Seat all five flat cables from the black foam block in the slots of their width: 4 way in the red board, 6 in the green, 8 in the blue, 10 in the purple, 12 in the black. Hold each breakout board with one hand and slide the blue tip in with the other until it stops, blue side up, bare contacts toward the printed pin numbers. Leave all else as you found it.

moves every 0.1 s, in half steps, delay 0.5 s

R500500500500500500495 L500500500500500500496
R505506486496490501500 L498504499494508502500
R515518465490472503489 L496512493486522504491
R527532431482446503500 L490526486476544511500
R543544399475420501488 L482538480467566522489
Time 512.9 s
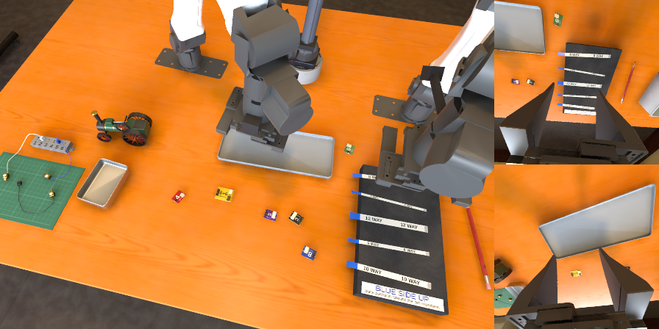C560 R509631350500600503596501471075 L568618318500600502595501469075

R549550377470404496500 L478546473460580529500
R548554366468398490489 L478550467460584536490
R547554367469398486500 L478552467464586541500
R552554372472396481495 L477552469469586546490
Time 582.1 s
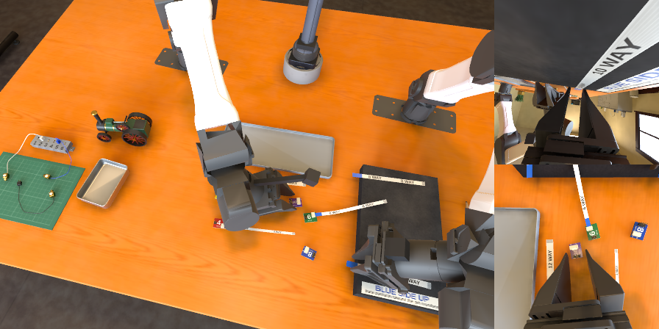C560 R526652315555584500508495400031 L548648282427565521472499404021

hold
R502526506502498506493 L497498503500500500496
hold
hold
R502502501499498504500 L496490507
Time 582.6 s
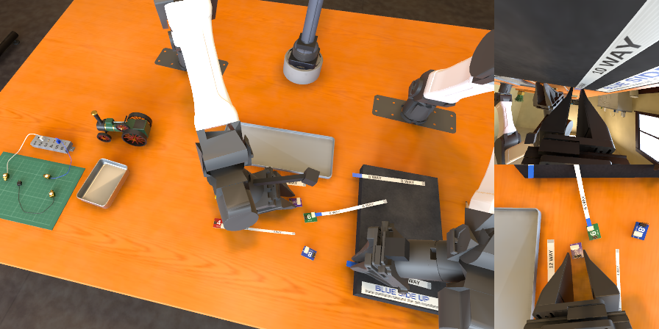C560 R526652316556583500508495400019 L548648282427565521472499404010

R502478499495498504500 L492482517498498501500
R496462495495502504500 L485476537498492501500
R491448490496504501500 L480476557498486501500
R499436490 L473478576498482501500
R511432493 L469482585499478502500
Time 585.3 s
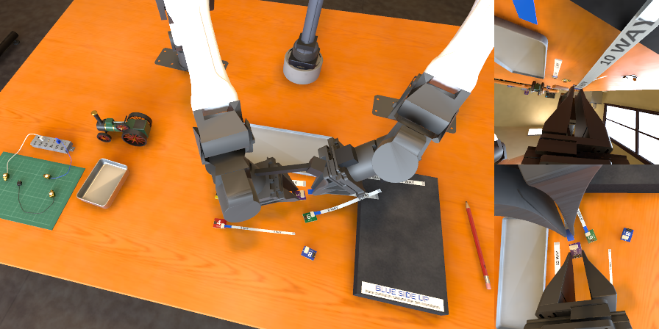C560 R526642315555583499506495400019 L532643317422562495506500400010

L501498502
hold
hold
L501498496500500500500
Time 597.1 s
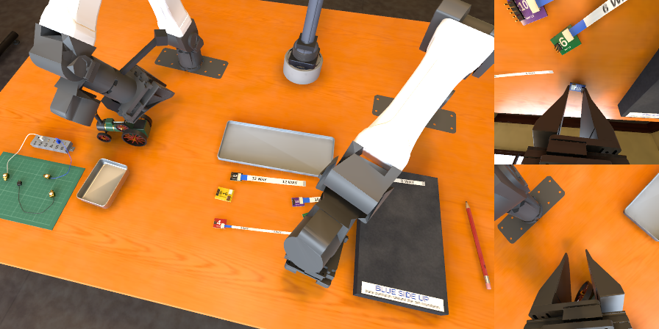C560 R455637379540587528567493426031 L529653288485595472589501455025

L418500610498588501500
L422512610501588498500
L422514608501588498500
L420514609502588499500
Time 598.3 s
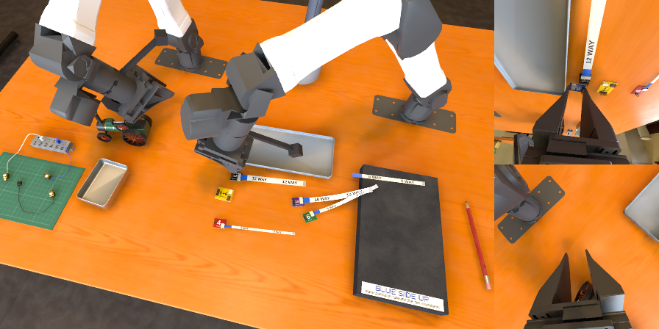C560 R455637379540587528567493426031 L488649340469594515460502408025

L495526518502510499500
L494504508501504504500
L497500503501502504500
hold
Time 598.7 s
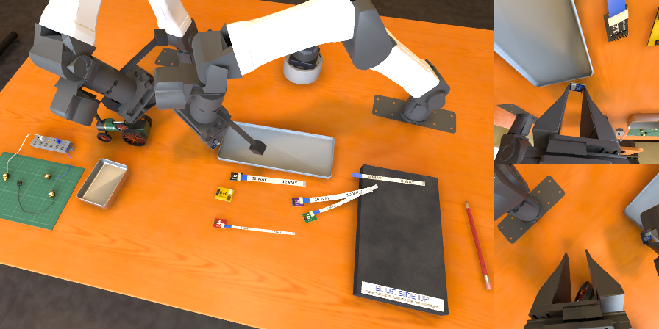C560 R455637379540587528567493426031 L478651353476593527427501431025

hold
L500504506
L502506506
L501510504
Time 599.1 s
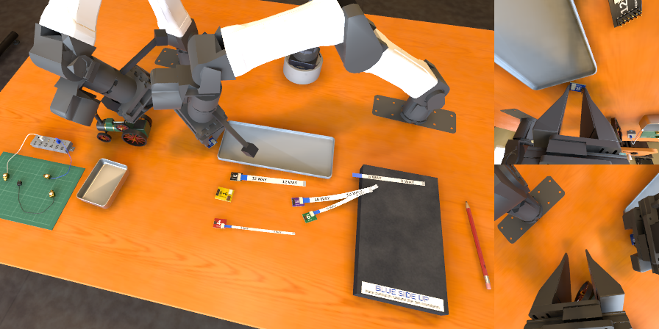C560 R455637379540587528567493426031 L477653355476593527425500434025

L502512506
hold
hold
L501512504502502499512
hold
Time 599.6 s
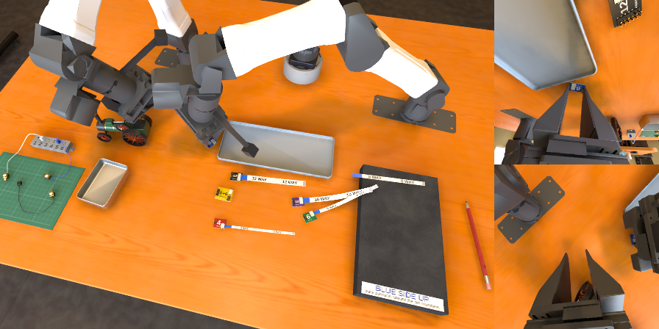C560 R455637379540587528567493426031 L477653355475593527425499434025

L502512508
hold
L506512507
L506504507503502495500
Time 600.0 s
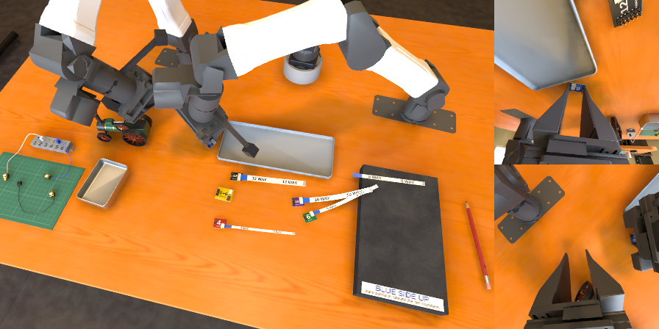C560 R455637379540587528567493426031 L477653355475593527425499434025

R501498496 L508490506503500495500
R514504482 L516462498504496499500
R531508461499500498500 L526442489505492505497
R554518431 L555440481509484510500
R571524410499498498500 L587450468511478516500
R583528401501500498500 L612468461514472519500
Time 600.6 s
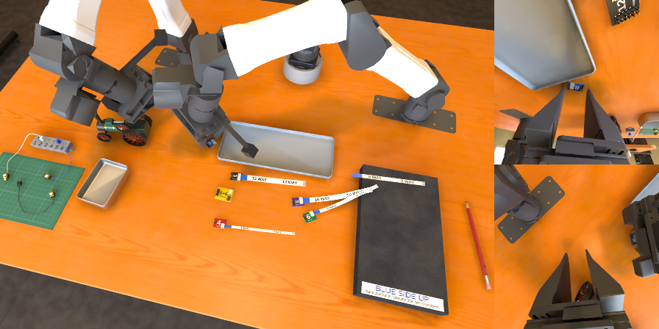C560 R455637379540587528567493426031 L477653355475593527425499434037

R585532402503500497500 L626480459514468521495
R572536416 L635492463516468521500
R557540437 L642498465515470519500
R538538465501500498500 L640500466514470519500
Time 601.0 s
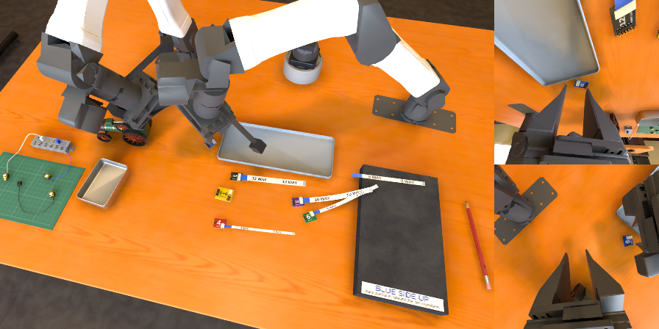C560 R461639371541587529567493427031 L485647352473592529429501429034

R523532485503500497500 L638500466512472520495
R513520494 L637498464510472522500
L635498463510470522500
R507506496 L634498466510470522500
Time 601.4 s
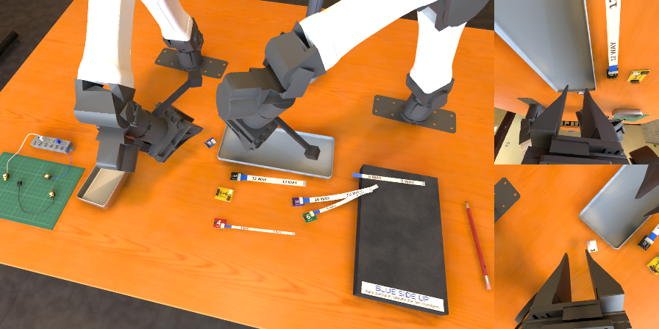C560 R475645355541586530568493427031 L507644344455585528444498417029

L630498469510472522496
L613500473508474521500
L588502480507478517500
L553508490507484511500
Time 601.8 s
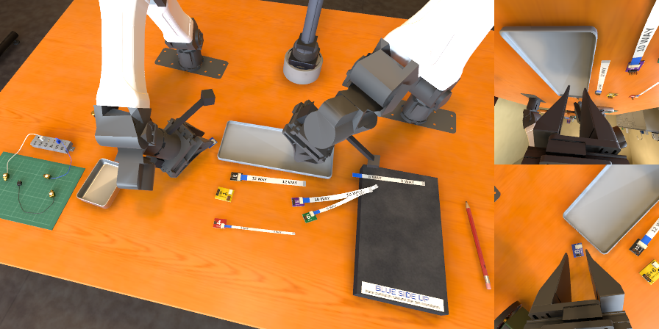C560 R478650353541585532568494427031 L533644336441577523462499407024

L522510498506492507500
hold
hold
L499506504
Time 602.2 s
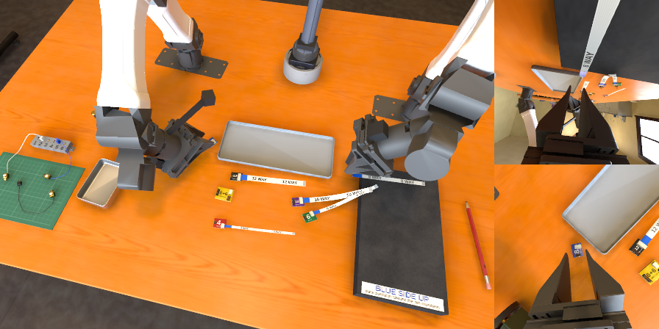C560 R478650353541585531568494427031 L556644329428568514480499402020

hold
L499506504
R506510498502502499500 L495512505
R507516502 L492520508500502500500
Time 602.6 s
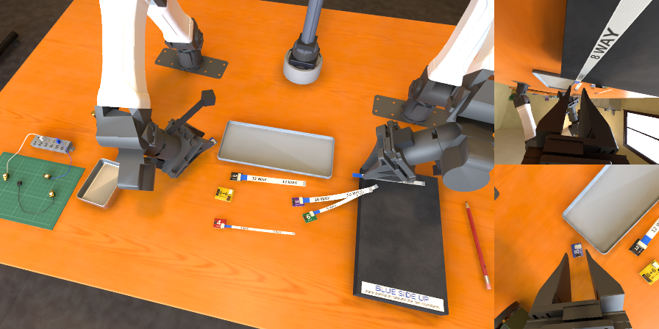C560 R478650353541585531568494427031 L560645327425566511485500401020

R504526505502498499500 L489522507500502500500
R502534508502494499500 L489522507
R502532506 L495518505500502500500
R502526506
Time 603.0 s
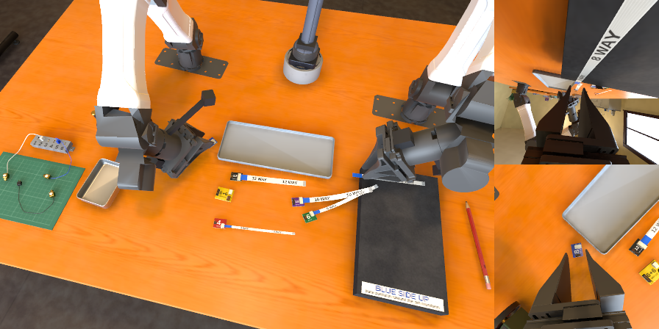C560 R478650353541585531568494427031 L560645328426566512485501401020

hold
hold
R502520506502498501493 L501504504502500499493
L498500501500500500500
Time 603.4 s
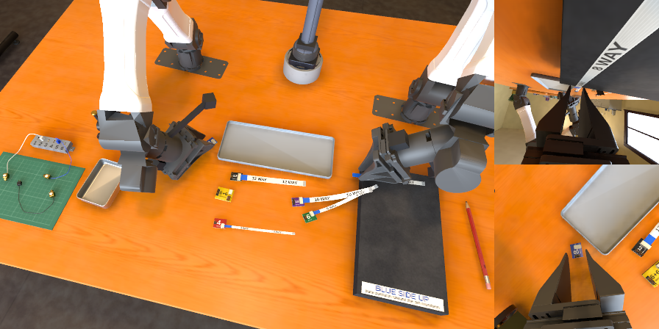C560 R478653353541585532569494428031 L559648328425565512484500401020

R501520504502498499493 L498500501500502500495
hold
R501520504501498502493 L500500500500500500497
hold
R501520504501498502493
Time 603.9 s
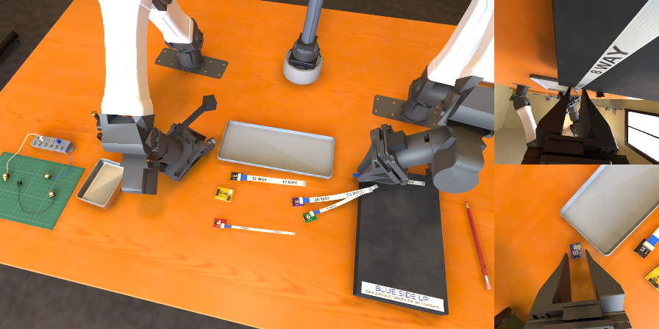C560 R478654353541585532569494428024 L558648328425565512484499401013

hold
hold
R500498500498498501500 L493490496498500501500
R501476496496498501500 L481482493496498501500
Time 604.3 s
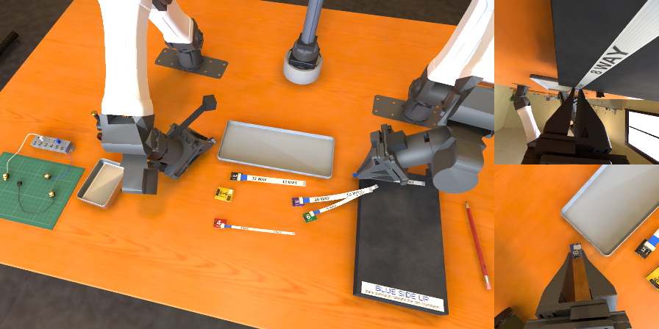C560 R479654353541585532569494428019 L558648328425565512484499401008

R507460488496504501500 L459480488496494501500
R517450471496512499500 L436482484498490501500
R535458439496528499500 L416484480498488501500
R553472413499540498500 L403486479498484501500
R567478397501550498500 L399490478498484501500
R572484391503556495500 L398492482501484502500
R573488395505556495500 L396490483501484502500
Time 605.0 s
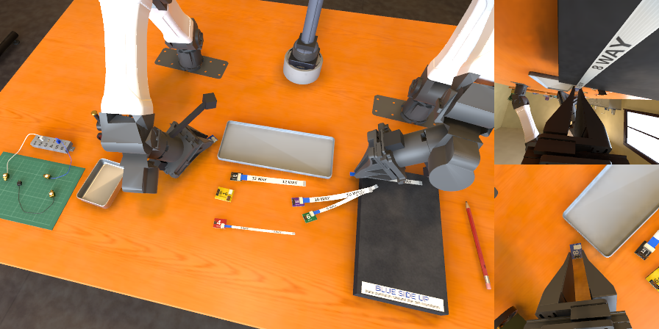C560 R479651353541585533568495427019 L554647328425565511486500401008

R571490402505552495500 L396490483501482502500
R562492425503538497500 L398490482499484502500
R551492451501524498500 L402492483499484502500
R535490478499512496500 L420494487500488500500
